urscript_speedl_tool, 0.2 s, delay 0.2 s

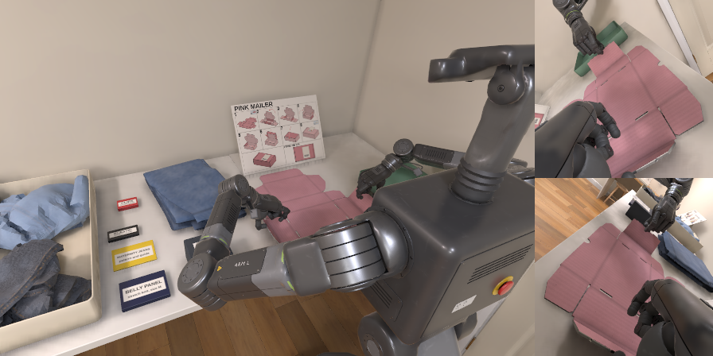R 409 738 953, -13 99 -4, -92 -13 -37, 28, tips 16 17 106, 16 77 108, 6 44 75, -10 40 66, -21 39 60. L 51 737 791, 12 99 6, -89 13 -44, 27, tips 16 -19 106, 16 -78 108, 6 -43 75, -10 -40 66, -21 -39 60. Base. Camera 791, 3 57 82, 100 -5 0

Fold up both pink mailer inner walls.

speedl(in_tool([0.000, 0.091, 0.011, -0.05, 0.00, -0.01]), a=5) # right
rq_move(188) # right
set_thumb([0.000, 0.000, 0.000]) # right
set_index([0.000, 0.000, 0.000]) # right
set_middle([0.000, 0.000, 0.000]) # right
set_ring([0.000, 0.000, 0.000]) # right
set_little([0.000, 0.000, 0.000]) # right
speedl(in_tool([0.001, -0.092, 0.013, 0.04, 0.02, 0.00]), a=5) # left
rq_move(188) # left
set_thumb([0.000, 0.007, 0.000]) # left
set_index([0.000, 0.000, 0.000]) # left
set_middle([0.000, 0.000, 0.000]) # left
set_ring([0.000, 0.000, 0.000]) # left
set_little([0.000, 0.000, 0.000]) # left
set_base([0.000, 0.000, 0.00])
